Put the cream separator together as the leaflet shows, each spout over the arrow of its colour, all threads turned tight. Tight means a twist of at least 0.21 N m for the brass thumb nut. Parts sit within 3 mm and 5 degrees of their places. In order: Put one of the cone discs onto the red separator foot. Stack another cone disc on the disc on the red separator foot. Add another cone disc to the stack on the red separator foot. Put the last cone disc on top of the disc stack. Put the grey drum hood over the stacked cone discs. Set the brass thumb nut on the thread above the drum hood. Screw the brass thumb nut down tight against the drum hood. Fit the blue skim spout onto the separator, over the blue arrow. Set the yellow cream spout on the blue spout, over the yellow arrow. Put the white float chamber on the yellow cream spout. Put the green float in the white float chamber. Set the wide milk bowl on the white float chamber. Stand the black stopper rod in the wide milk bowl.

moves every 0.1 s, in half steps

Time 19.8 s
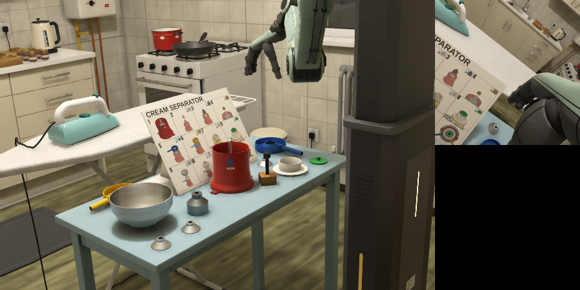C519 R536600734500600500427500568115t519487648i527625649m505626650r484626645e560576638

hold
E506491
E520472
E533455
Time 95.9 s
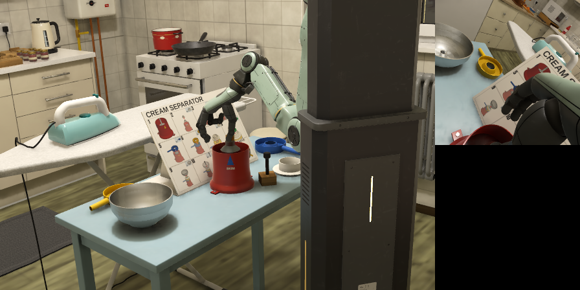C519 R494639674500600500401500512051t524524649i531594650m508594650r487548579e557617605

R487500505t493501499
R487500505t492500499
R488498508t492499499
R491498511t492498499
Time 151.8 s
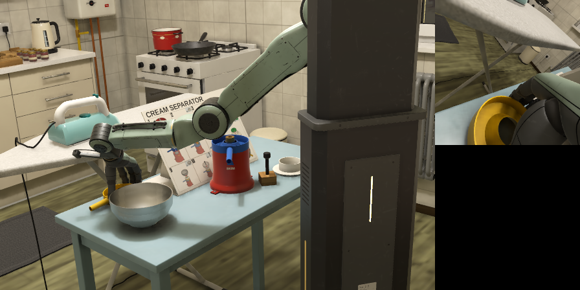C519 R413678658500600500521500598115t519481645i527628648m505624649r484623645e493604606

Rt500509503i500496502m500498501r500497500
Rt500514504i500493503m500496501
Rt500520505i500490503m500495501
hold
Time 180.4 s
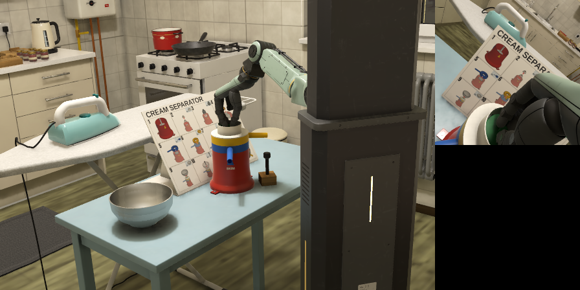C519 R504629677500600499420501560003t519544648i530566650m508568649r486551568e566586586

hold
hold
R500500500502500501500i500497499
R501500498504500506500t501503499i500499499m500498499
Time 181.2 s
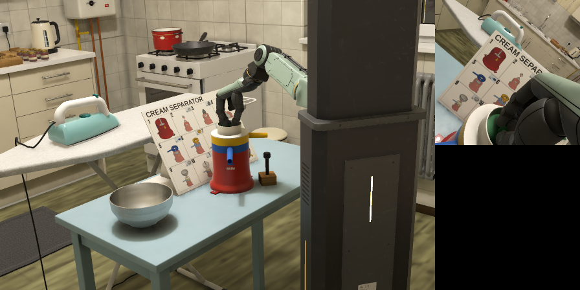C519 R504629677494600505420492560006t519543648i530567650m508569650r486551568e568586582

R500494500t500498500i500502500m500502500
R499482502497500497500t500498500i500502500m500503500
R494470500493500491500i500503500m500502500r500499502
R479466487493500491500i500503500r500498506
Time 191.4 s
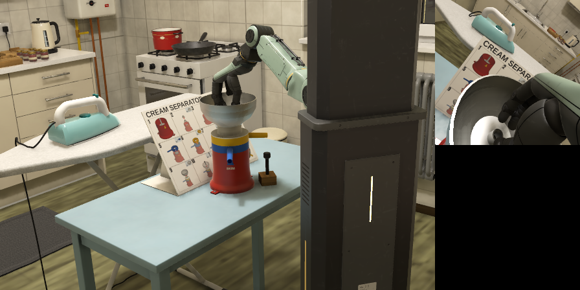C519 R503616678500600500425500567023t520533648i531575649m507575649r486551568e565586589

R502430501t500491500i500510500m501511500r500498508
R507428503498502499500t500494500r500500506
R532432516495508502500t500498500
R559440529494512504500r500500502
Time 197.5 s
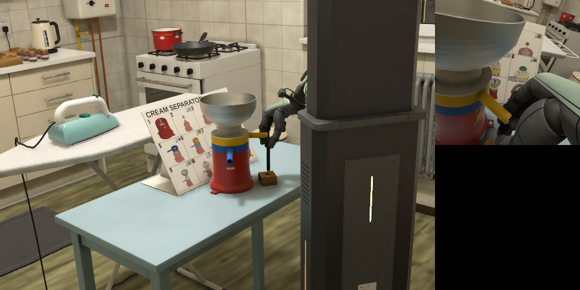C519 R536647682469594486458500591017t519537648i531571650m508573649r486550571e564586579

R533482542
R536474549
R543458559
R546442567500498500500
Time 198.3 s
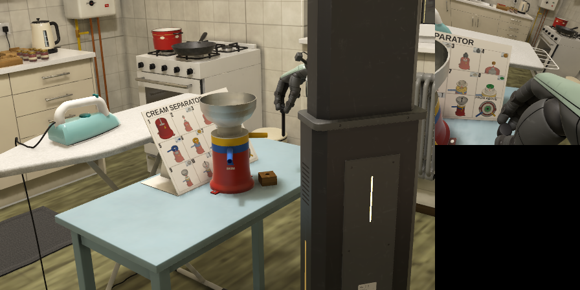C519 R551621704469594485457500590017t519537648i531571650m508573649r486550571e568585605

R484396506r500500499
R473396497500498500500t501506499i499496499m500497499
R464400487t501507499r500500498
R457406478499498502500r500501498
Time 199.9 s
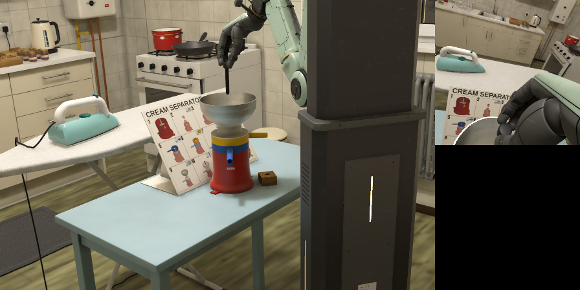C519 R504579678470594484453500589016t519537649i531571650m508573649r486551568e560585604

Rt502505499m499498500
Ri500497499r500500501
R500504500t501505499r500499502
R498518499
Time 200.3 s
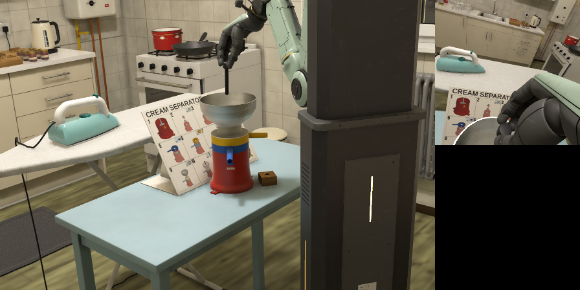C519 R504579678470594484453500588016t520537649i531571650m508573650r486551569e560585603

R500534500
R500552500
R501564498
R501560498
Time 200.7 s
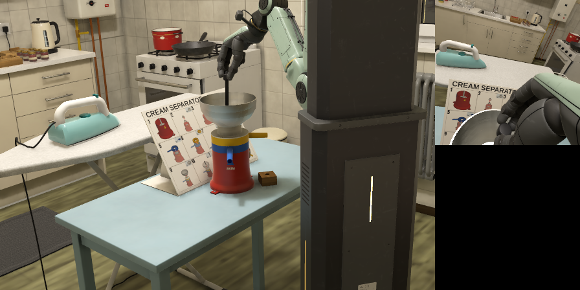C519 R504590678470594484453500588016t520537649i531571650m508573650r486550570e562586596

R500548500t500506499i499496499m500498499
R500536500t500507498r500500499
R500528500t500505499m500499499
R500526500r500501500
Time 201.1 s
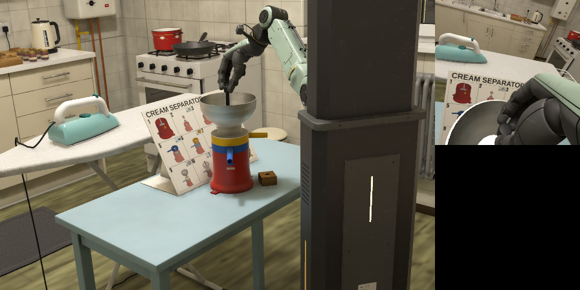C519 R504599678470594484453500588016t519537649i531571650m508573650r486550569e564586591

R500522500t501504499r500500501
R500512500
R500504500
hold
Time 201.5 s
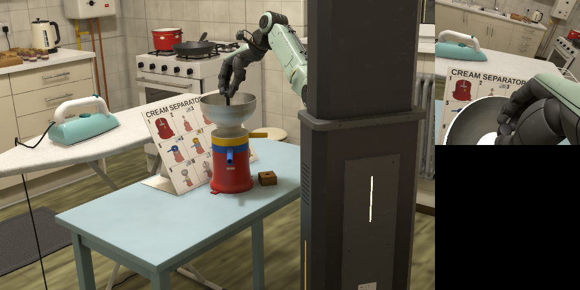C519 R504602678469594484453500588016t519537649i531571650m508573649r486551570e565586589

hold
Rt500504499i499498499
R500498500t500501500i500499500m500499500
R500496500t500499500i500501500m500501500
R500496500
Rt500499500i500501500m500501500
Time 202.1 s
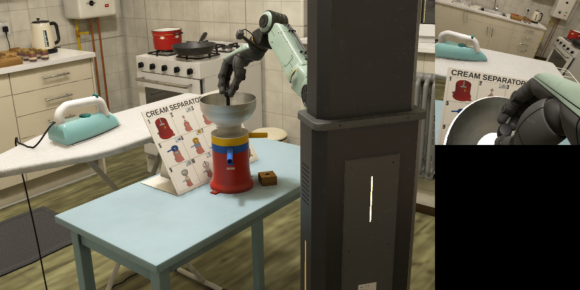C519 R504602678470594484453500589019t519535649i531572650m508574649r486551570e564586589

R500494500t500501500i500499500
R500480500t500499500i500501500m500502500
R502464501501500498500t500495500i500506500m500505500r500500501
R515446506503498493500t500492500i500511500m500509500r500499505
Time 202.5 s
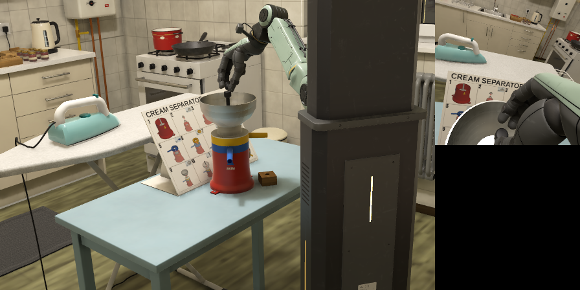C519 R504596678471594485453500588025t519532649i531576650m508578649r486550571e564586591

R534432512506498485500t501490500i500513500m500511500r500499506
R560440518511500479500t501490500i500512500m500511501r500499506
R579458524514500471500t500489500i500511500m500511501r500499504
R587480525514500471500t500489500i500511500m500511500r500499503
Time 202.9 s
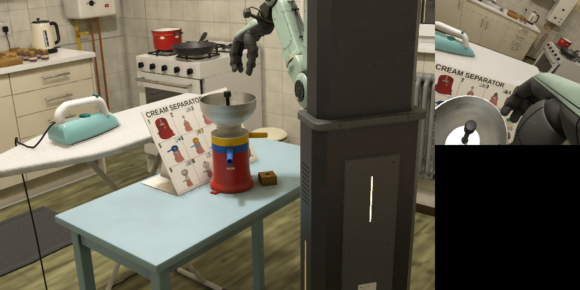C519 R519584683487599494453500588053t519520649i531592650m508592650r486549578e562585600

R586496527513500473500t500489500i500511500m500511500
R573504522508500480500t500489500i500511500m500511500r500500501
R554506516505500487500t500491500i500508500m500508500
R528504510t500496500
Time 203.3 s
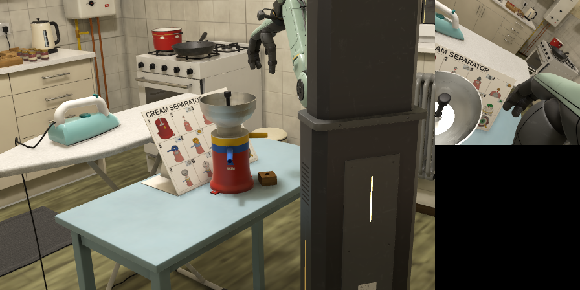C519 R533585688499600499453500588077t519508649i531604650m508604650r486548579e563585601

R509502504
hold
hold
hold
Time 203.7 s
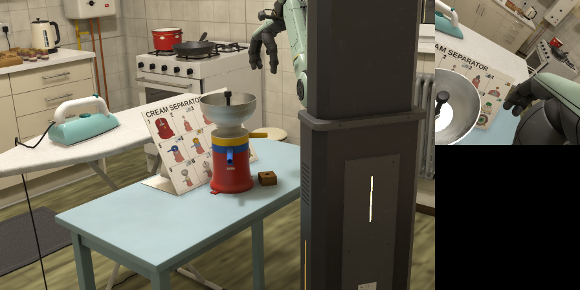C519 R534585688500600500453500588079t519507649i531605650m508605650r486548579e563585601

hold
hold
hold
hold
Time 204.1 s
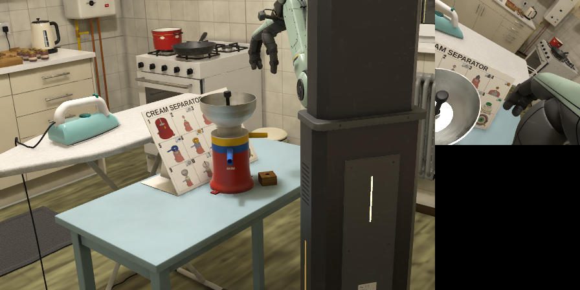C519 R534585688500600500453500588079t519507649i531605650m508605650r486548579e563585601

hold
hold
hold
hold
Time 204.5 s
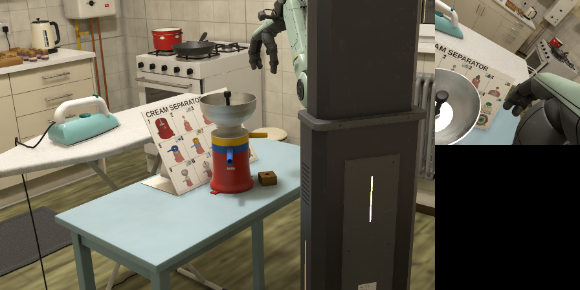C519 R534585688500600500453500588079t519507649i531605650m508605650r486548579e563585601

hold
hold
hold
hold
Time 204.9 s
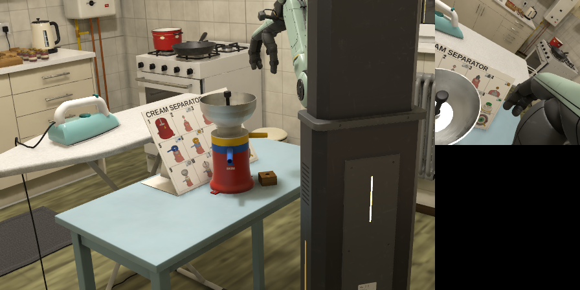C519 R534585688500600500453500588079t519507649i531605650m508605650r486548579e563585601

done
